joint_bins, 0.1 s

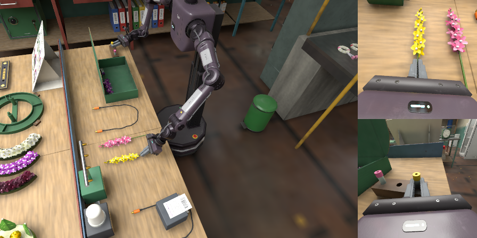R joints 37 70 -113 76 65 6 -93, 484 -436 48, 95 25 -17, 25 -97 0, 14. L joints 41 79 -84 69 -5 12 -94, 515 591 17, 67 -3 -74, -5 -100 0, 2. Torso joints 833. Base. Camera 680 1289 1187, -29 -57 -76, -93 35 9

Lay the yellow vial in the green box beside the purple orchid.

131 134 128 136 125 129 125 0 130 134 130 136 123 127 129 0 128 128 128 128
